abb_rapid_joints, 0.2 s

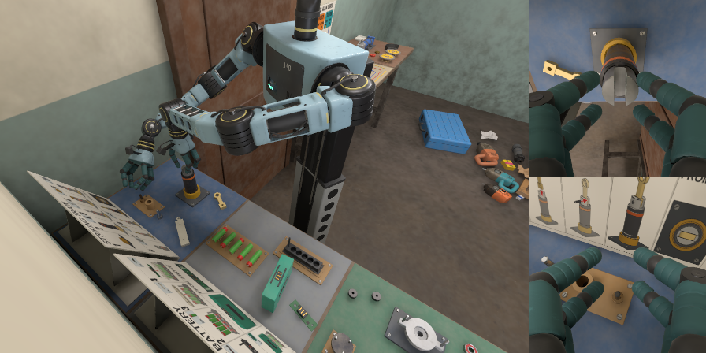R joints 30 37 -43 70 -92 35 -142, 610 -194 961, 55 56 -61, 71 -70 -1, 28, tips 19 -22 131, 19 22 131, -19 23 131, -19 -22 131. L joints 77 -14 -100 61 -97 77 11, 419 -142 1023, 0 -1 -100, 40 -91 1, 32, tips 18 24 131, 19 -24 131, -19 -24 131, -19 24 131. Torso joints 887. Base. Camera 537 637 1675, -36 -63 -69, -88 48 2
T_ROB_R: MoveAbsJ [29.5,37.3,-42.5,70.3,-92.4,34.8,-141.9], vmax, fine, tool0;
T_ROB_R: g_MoveTo 27.5;
T_ROB_R: Set_thumb [18.9,-22.0,131.1];
T_ROB_R: Set_index [18.6,21.8,130.9];
T_ROB_R: Set_middle [-18.6,22.5,131.1];
T_ROB_R: Set_ring [-18.6,-22.2,130.9];
T_ROB_L: MoveAbsJ [77.4,-13.8,-100.5,61.4,-97.5,77.3,11.0], vmax, fine, tool0;
T_ROB_L: g_MoveTo 32.0;
T_ROB_L: Set_thumb [18.4,24.4,131.3];
T_ROB_L: Set_index [18.6,-23.8,131.4];
T_ROB_L: Set_middle [-18.6,-23.9,131.3];
T_ROB_L: Set_ring [-18.6,23.7,131.2];
Set_torso [886.7];
Set_base [0.0,0.0,0.0];

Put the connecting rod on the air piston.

T_ROB_R: MoveAbsJ [29.5,37.4,-42.5,70.4,-92.5,34.7,-141.7], vmax, fine, tool0;
T_ROB_R: g_MoveTo 27.3;
T_ROB_R: Set_thumb [19.0,-21.9,131.1];
T_ROB_R: Set_index [18.6,22.4,131.0];
T_ROB_R: Set_middle [-18.6,22.8,131.1];
T_ROB_R: Set_ring [-18.6,-22.9,131.0];
T_ROB_L: MoveAbsJ [80.7,-9.9,-99.2,69.8,-96.1,79.4,-0.1], vmax, fine, tool0;
T_ROB_L: g_MoveTo 34.0;
T_ROB_L: Set_thumb [18.4,25.0,131.6];
T_ROB_L: Set_index [18.6,-25.4,131.4];
T_ROB_L: Set_middle [-18.6,-25.9,131.2];
T_ROB_L: Set_ring [-18.6,25.8,130.8];
Set_base [0.1,-0.1,0.0];
